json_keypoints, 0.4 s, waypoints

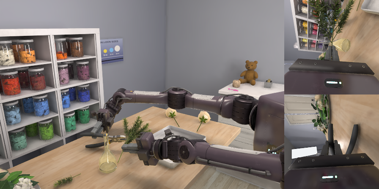R 632 -543 85, 67 69 -29, -16 -24 -96, 17. L 563 -322 109, 59 -78 -22, -27 6 -96, 2. Camera 812 386 532, -39 -88 -28, -91 42 -2
{"right": {"points": [551.3, -625.6, 118.9, 634.5, -538.7, 102.4, 628.5, -547.7, 66.7]}, "left": {"points": [492.3, -228.4, 134.7, 560.1, -321.2, 98.5, 566.0, -322.5, 119.2]}}

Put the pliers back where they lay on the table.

{"right": {"points": [560.8, -603.9, 139.7, 638.7, -532.2, 81.5, 629.9, -547.2, 58.5]}, "left": {"points": [526.2, -188.1, 165.4, 577.2, -295.5, 146.7, 585.1, -293.1, 164.9]}}
